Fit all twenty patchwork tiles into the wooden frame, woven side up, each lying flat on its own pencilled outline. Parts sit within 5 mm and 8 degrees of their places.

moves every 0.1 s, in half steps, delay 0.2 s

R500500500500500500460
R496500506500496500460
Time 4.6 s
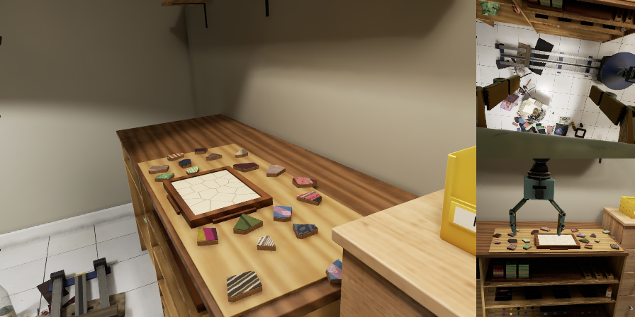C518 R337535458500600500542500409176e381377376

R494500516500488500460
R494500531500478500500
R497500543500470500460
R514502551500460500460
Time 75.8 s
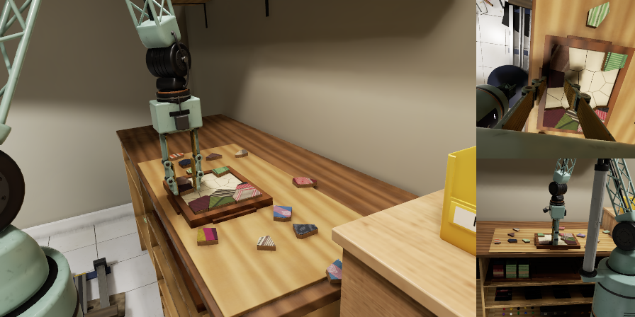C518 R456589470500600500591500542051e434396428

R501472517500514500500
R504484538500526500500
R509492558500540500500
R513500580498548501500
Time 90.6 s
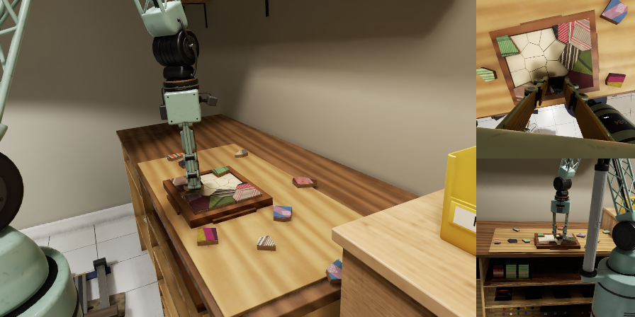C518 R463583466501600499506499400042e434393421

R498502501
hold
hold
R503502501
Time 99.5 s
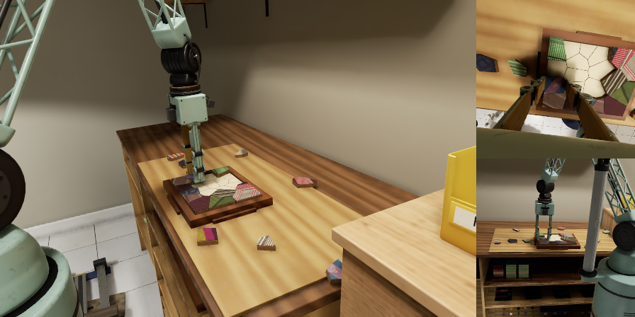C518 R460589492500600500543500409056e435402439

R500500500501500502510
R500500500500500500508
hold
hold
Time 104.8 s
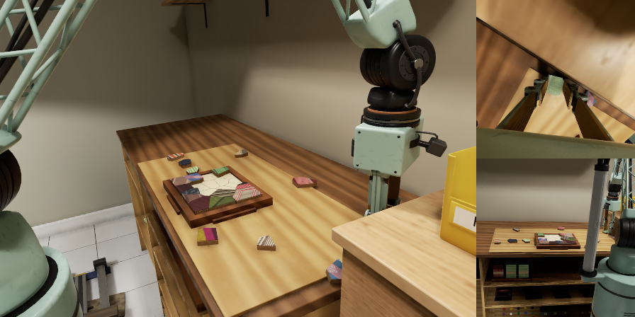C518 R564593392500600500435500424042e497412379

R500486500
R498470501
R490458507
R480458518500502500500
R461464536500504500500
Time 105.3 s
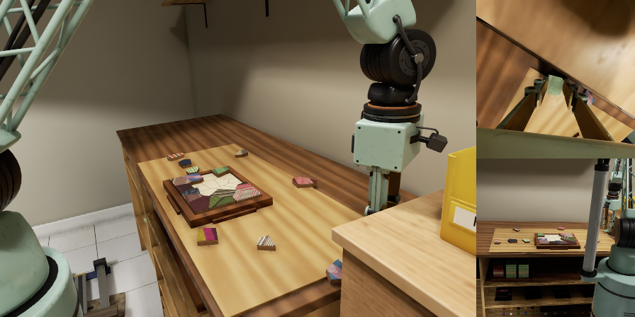C518 R563589392500600500435500424042e493409378

R443474548499506503500
R428484562499506503500
R418490571501504502500
R416494575501504502500
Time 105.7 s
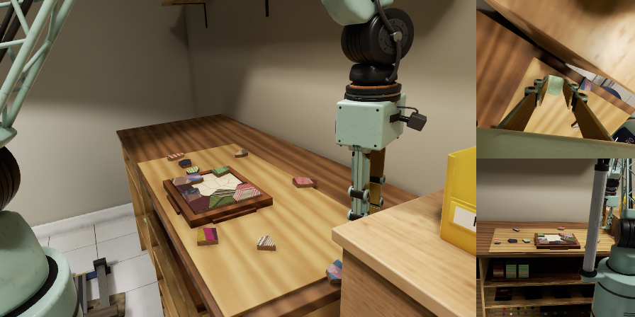C518 R556583399501600500433500426042e486404381

R413498574502506504500
R415500573504506505500
R413502574504506505500
R413500574
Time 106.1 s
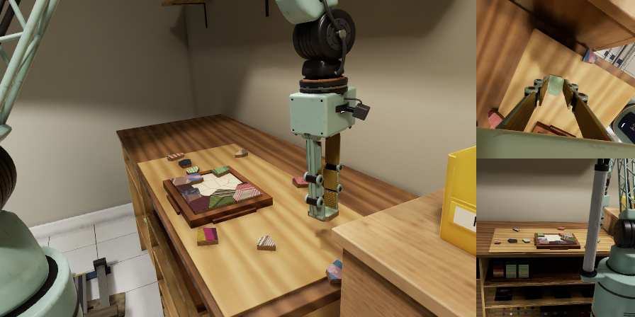C518 R536581416502600498430500429042e473399392

R416500575502504504500
R415500573502506504500
R416502575504506505500
R414500575504506505500
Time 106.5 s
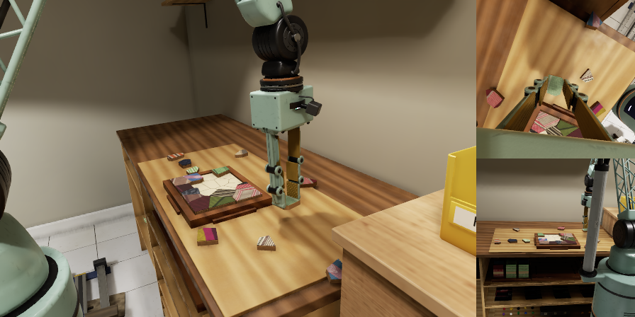C518 R520581430502600498428500431042e465397399

R414500575504506505500
R413500574504506505500
R413500574504506505500
R414500575504506505500
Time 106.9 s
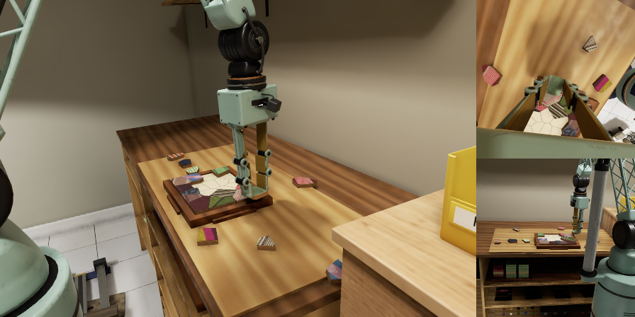C518 R500581447502600498424500435042e453395410

R414502575503504505500
R414502575503504505500
R416502575503506505500
R428504562504506505500
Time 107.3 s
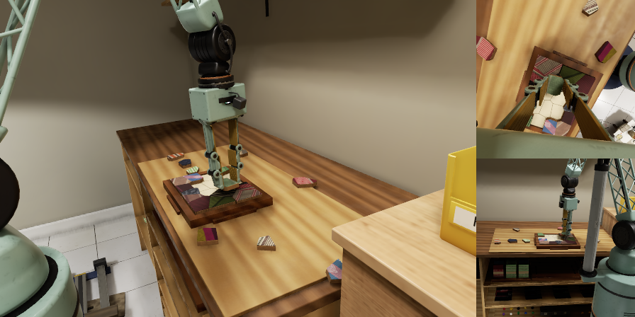C518 R482581463502600498422500438042e442394419

R440510552504504505500
R461514536
R477514522
R491508509
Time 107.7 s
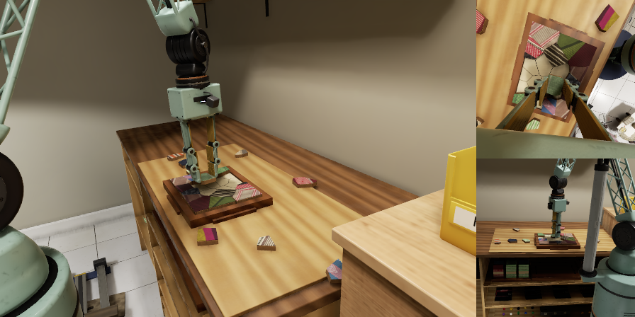C518 R468583475502600499419501441042e436396426

hold
hold
hold
R501500502500502500500
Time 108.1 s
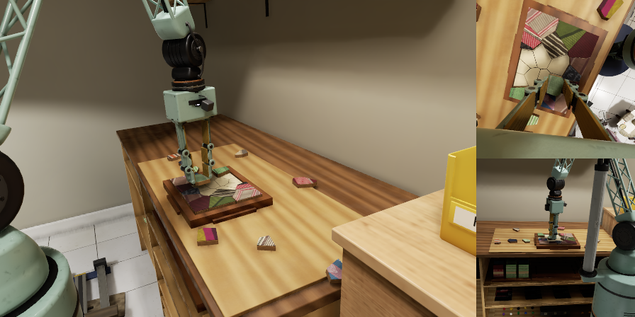C518 R466584477500600500419500441042e437396427

R501502502
R501506502
R501512502
R500516500
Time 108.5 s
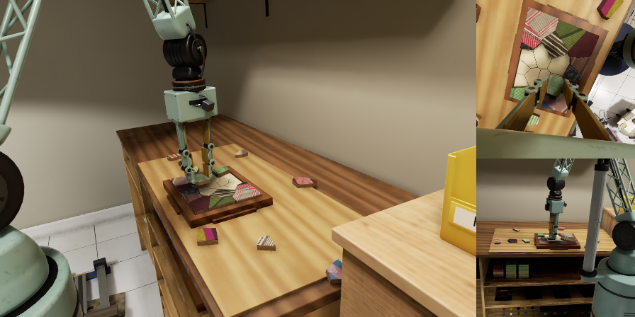C518 R466584477500600500419500441042e437396427

R497516499
R492510497
R491504500
hold
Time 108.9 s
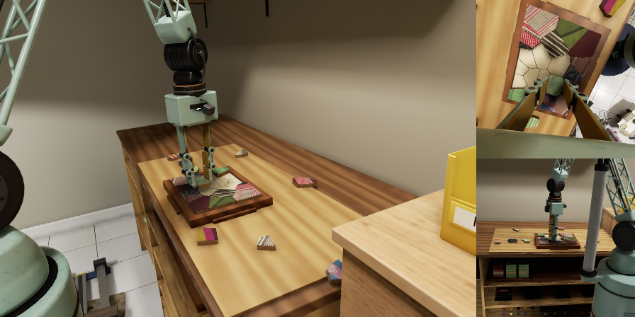C518 R466587477500600500419500441042e438398430

hold
hold
R500500500500500500510
R499500498500500500508
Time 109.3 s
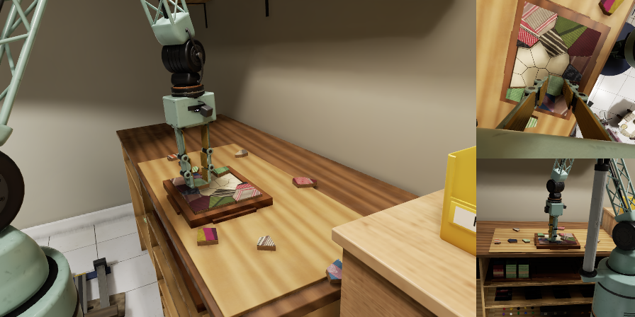C518 R465588477500600500419500441042e438398430

hold
R500500500
R500492500
R500480500
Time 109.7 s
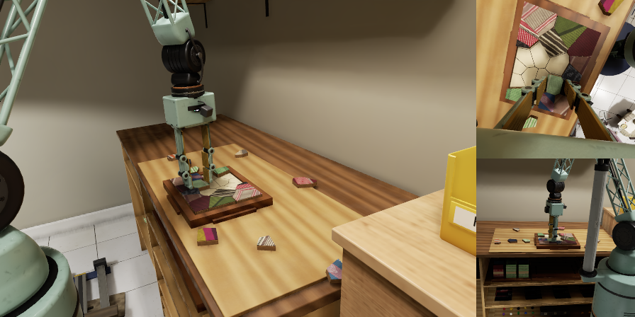C518 R465588477500600500419500441050e438398430

R507476501500498500513
R519484502500490500500
R538494502500482500500
R562498504500472500500
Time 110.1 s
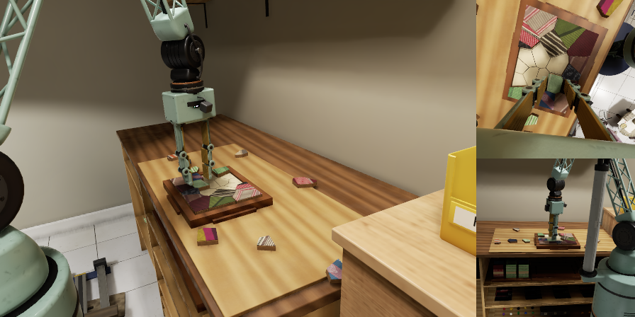C518 R466584477500600500420500440053e437396427

R584500505500466500500
R598502507500464500500
R606500506499464498500
R609500507499464498500
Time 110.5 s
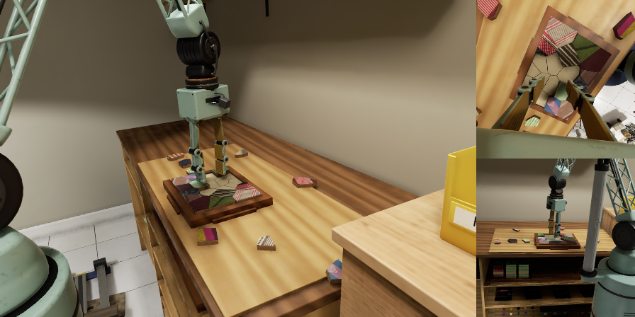C518 R479583478499600500434500425063e446399427

R607500508500466496500
R610502508500466496500
R610502508500464496500
R611502506500464496500
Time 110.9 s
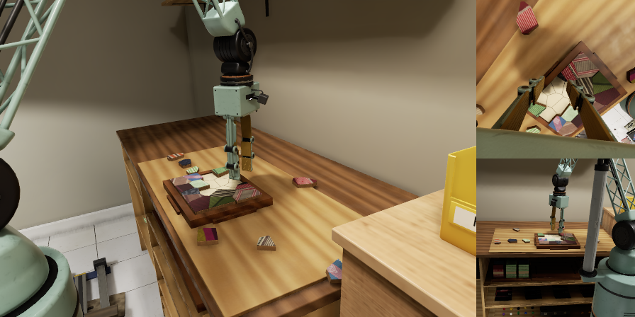C518 R502583480498600500456499410063e459405427

R609502507500466496500
R610506508500466496500
R601512508500466496500
R584518505502470495500
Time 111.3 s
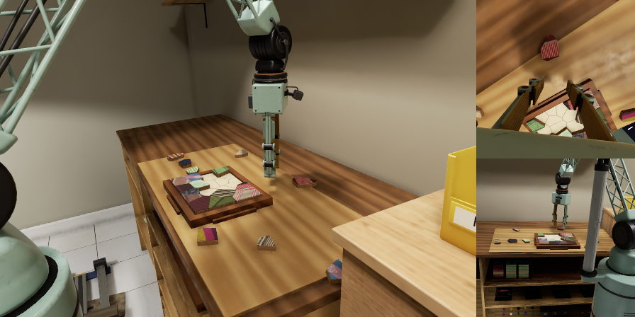C518 R522583481498600500478499402063e468410427

R562520504502478495500
R538522502502488495500
R521516501500494496500
R507510501500498496500
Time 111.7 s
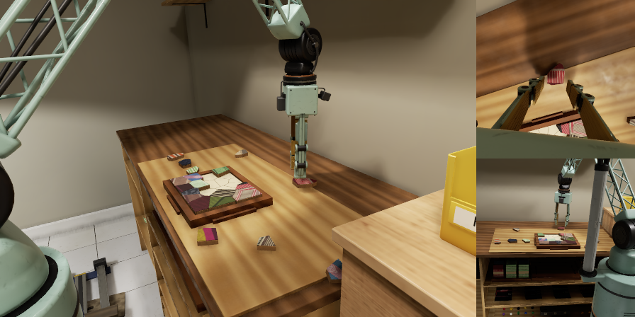C518 R540587482498600500499500400063e479417429

hold
hold
hold
R498510501
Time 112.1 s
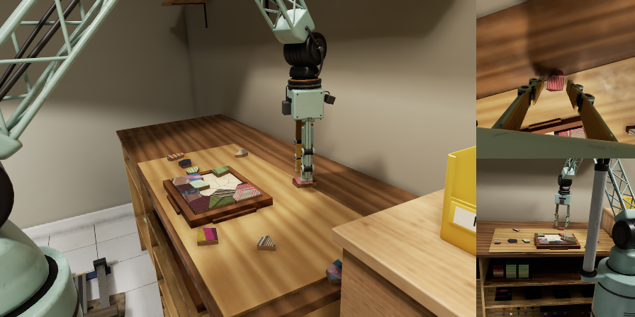C518 R543589482499600500502500400063e481419430

R498520501
R500522500
R500516500
R500508500
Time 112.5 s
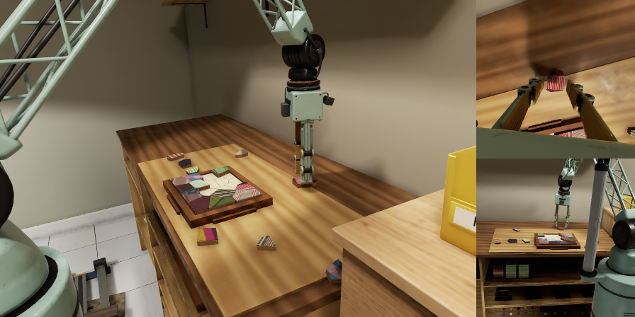C518 R543592482500600500502500400063e482421431

R500506500500500500460
R500502500500500500460
R500502500500500500460
R498500501500500500460
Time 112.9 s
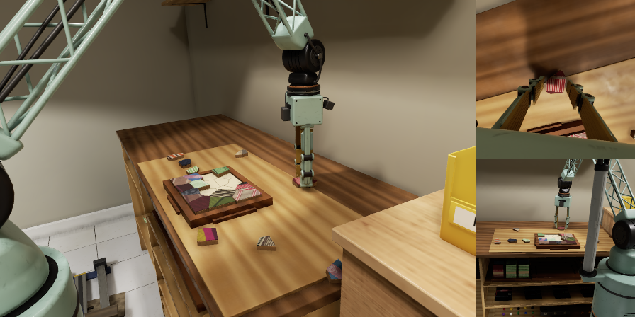C518 R543593482500600500502500400063e482421431

R498500501500500500490
R500500500500500500490
R502498499500500500490
R500484500
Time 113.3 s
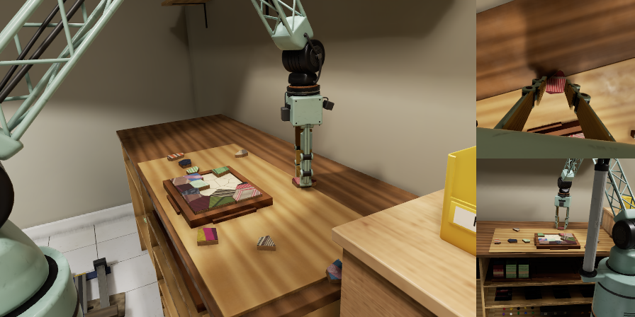C518 R543593482500600500502500400050e482421431

R497470499
R488458497500508500500
R478458495500520500500
R456464490500534500500
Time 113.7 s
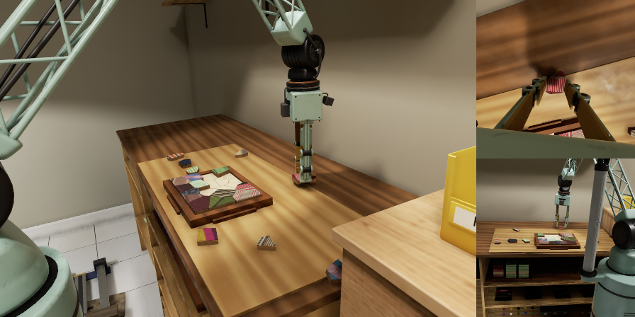C518 R542588482500600500500500400050e480418429

R437474487498544501500
R416482482498548501500
R407488479499548503500
R404494478499548503500
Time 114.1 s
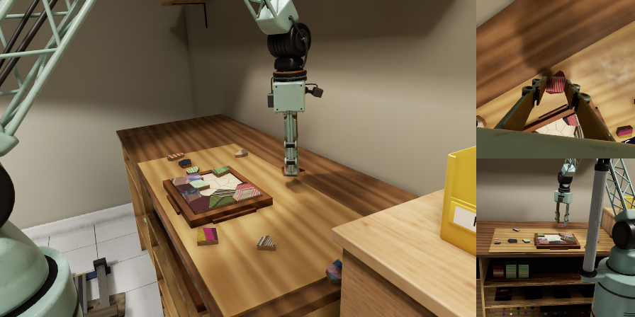C518 R529582479501600500470501404050e470410426

R404498478500548504500
R404500478500548504500
R404500478500548504500
R405500480498548505500
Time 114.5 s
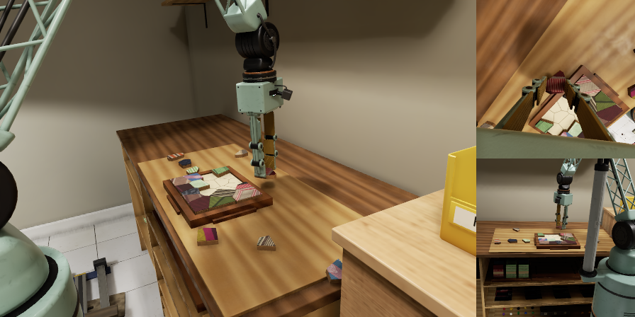C518 R511581475502600501442501418050e461404424

R405500480498550505500
R404500478498550505500
R405500480499548503500
R416504482500542504500
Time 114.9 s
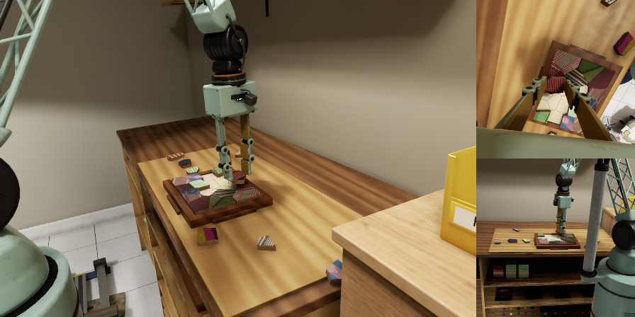C518 R491581471501600500417501445050e450398422

R433510485500536504500
R457514489500524504500
R475514494500514504500
R488508499
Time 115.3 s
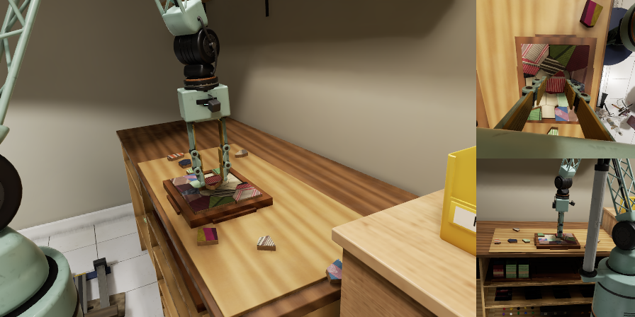C518 R474583467501600500404501472050e441395421

R496502502499502503500
hold
hold
R502504499
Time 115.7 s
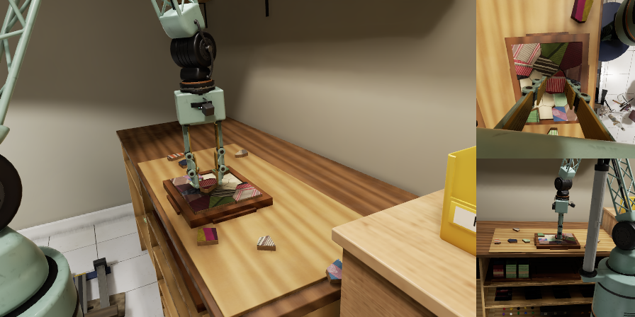C518 R473584467500600500403500475050e441395422

R501508497
R499514498
R500518500
R499514498
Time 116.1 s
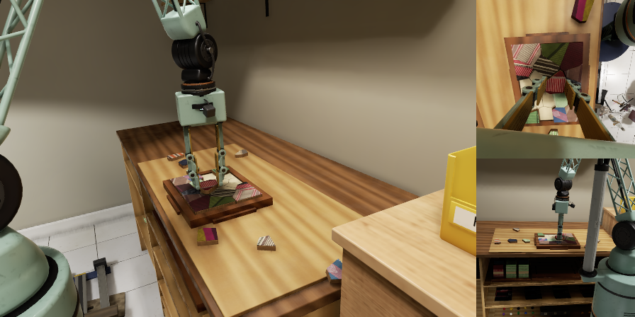C518 R473585467500600500403500475050e442396422

R498508496
hold
R499500498
hold
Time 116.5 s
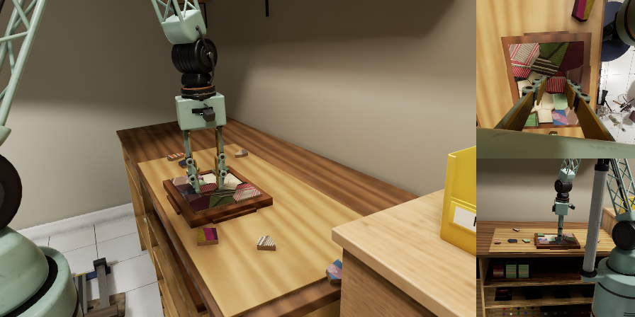C518 R473588467500600500403500475050e443397424

hold
R500500500500500500510
R500500500500500500508
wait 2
R500498500
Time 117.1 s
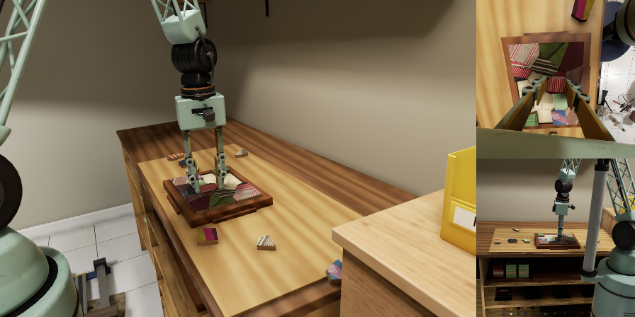C518 R473588466500600500403500475055e443397424

R500488500
R500476500
R500472500
R500476500
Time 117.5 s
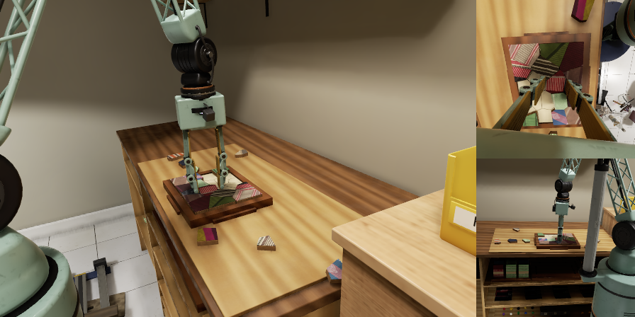C518 R473586466500600500403500475058e441396422

R500488500
R500496500
hold
hold
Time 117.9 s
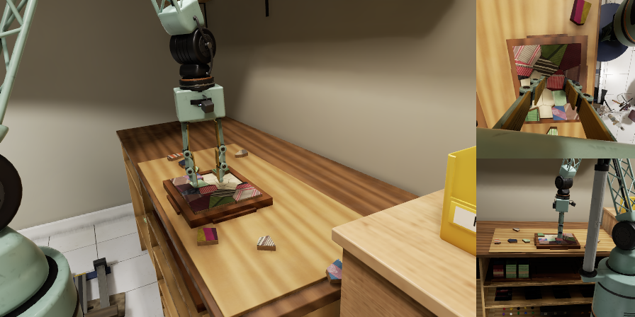C518 R473582466500600500403500475058e440394420

B500499500
B500491500
B500478500
B501463500
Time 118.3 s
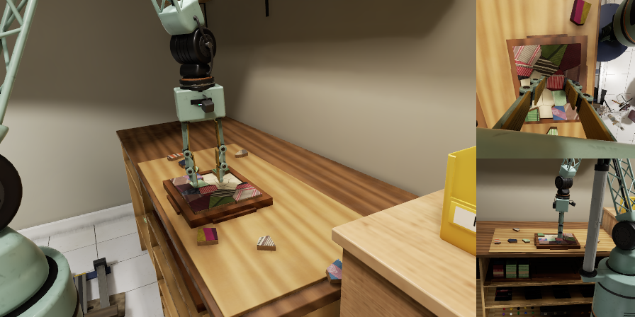C518 R473582466500600500403500475058e440394419

B501452499
B500446499
B501446500
B501451500
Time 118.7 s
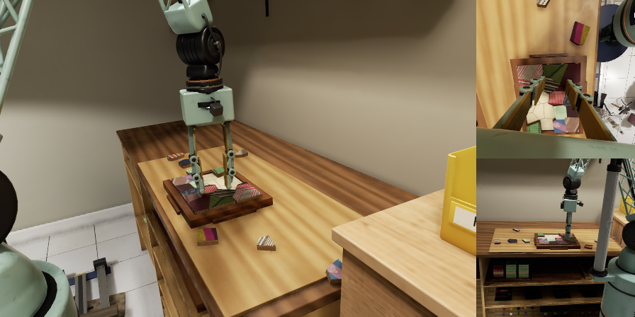C518 R480582451500600499403500475058e445394408

B500462500
B500476500
B501490500
hold
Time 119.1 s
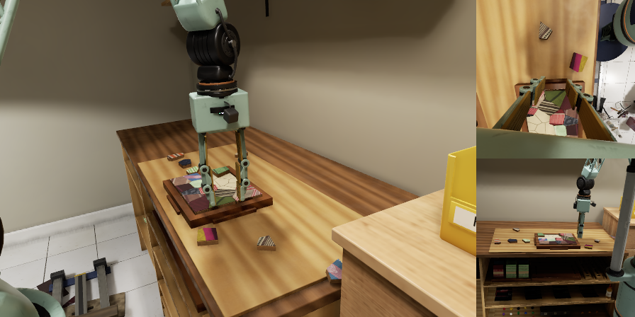C518 R488582434500600501403500475058e454394389

hold
hold
hold
hold
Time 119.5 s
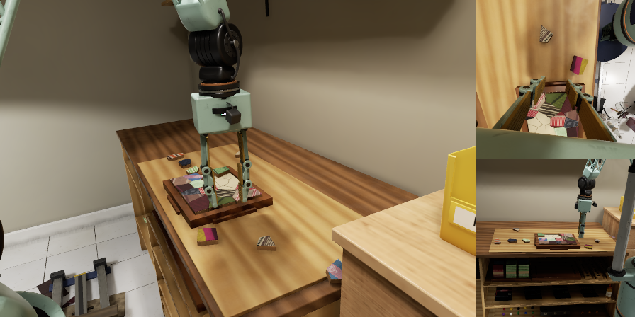C518 R488582433500600500403500475058e455394387

R500500500500498500508
R498502496500488500500
R494504492500472500500
R486506484500452500500
R480508476500438500500
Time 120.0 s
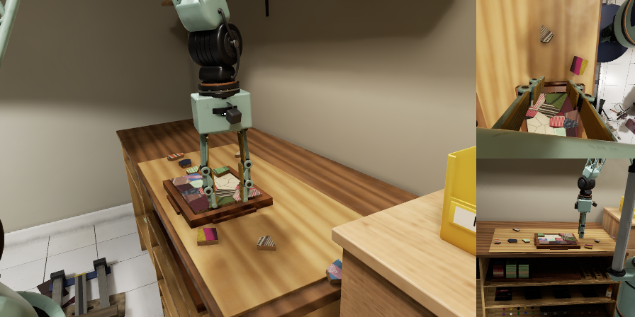C518 R488582433500600500405500469066e455394387

R478506471500432500500
R477502469500430500500
R473500466500430500500
R472500464500430500500
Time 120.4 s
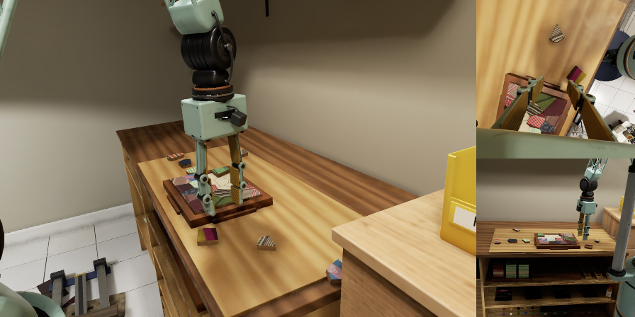C518 R484584428500600500428500431066e454393385

R473504466498430501500
R474506468498432501500
R478514471498438501500
R482518475498448501500
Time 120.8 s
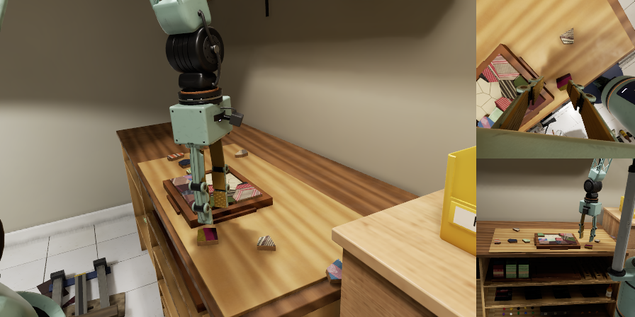C518 R479584421501600501472501404066e451391382

R489522485499466503500
R492518493499480503500
R496512495498492501500
hold
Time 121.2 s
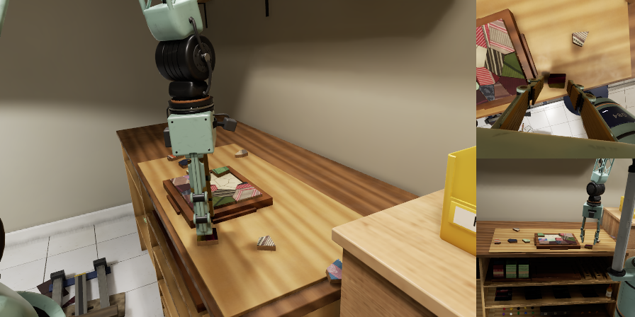C518 R475588416500600501505501400066e453392384

hold
hold
R500512500
R502524499
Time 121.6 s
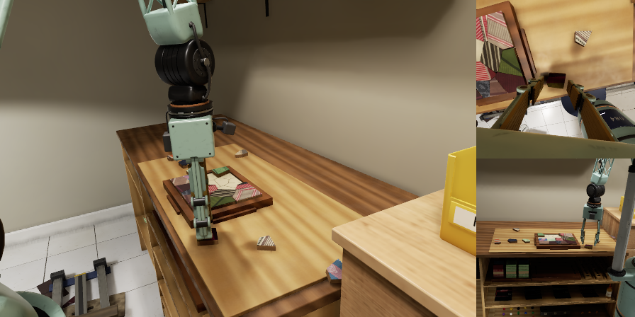C518 R475589416500600500507500400066e453392385

R503526501
R500516500
R500510500
R500504500500500500460
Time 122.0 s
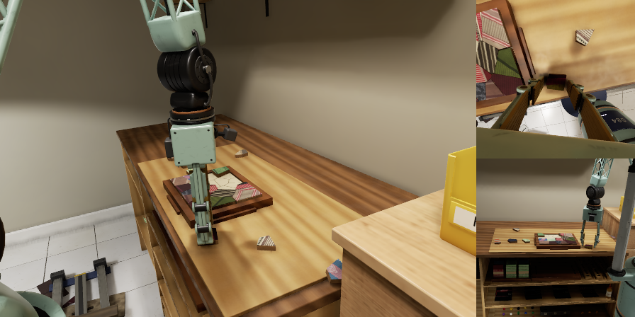C518 R475593416500600500507500400066e456395389

R500500500500500500460
R500500500500500500460
R500500500500500500460
R500500500500500500490
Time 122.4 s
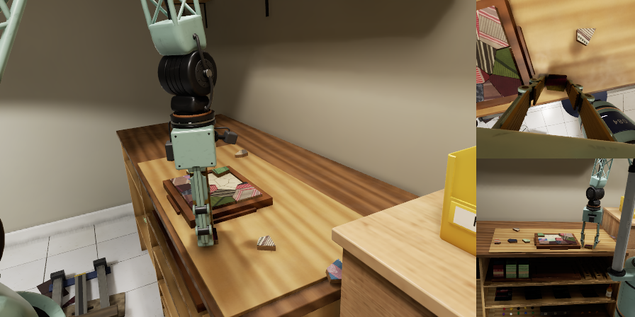C518 R475594416500600500507500400053e457396390

R500500500500500500490
R500498500500500500490
R500486500
R498470501500498500500
R498460505500488500500
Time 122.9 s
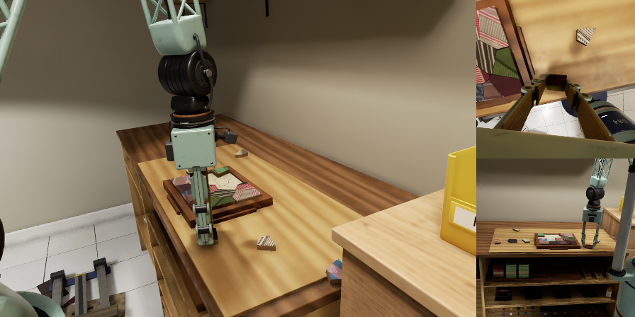C518 R475593416500600500507500400052e456395389

R500458513500472500500
R500466529500452500500
R502476541500438500500
R500486551498430501500
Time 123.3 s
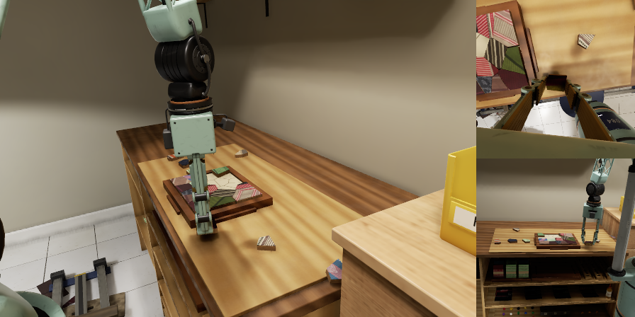C518 R475585418500600500521500402052e450390382

R498490558501430502500
R497494561501430502500
R497498561503428501500
R497500561503428501500
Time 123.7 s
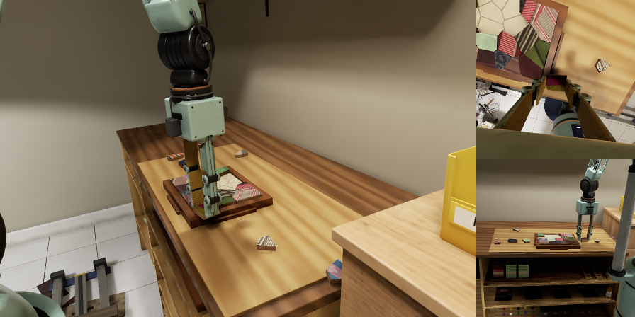C518 R475582427500600499561499421052e448391385

R499500560503430501500
R499500560503430501500
R497500559503430501500
R495502560503430501500
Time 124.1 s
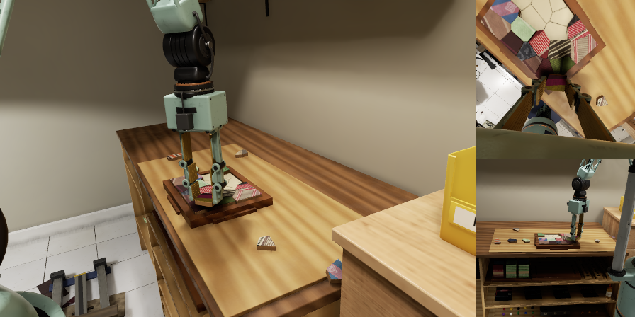C518 R474582441500600498595500468052e447394393

R497502561503430501500
R497500561503428501500
R497500559503428501500
R497500559504430500500
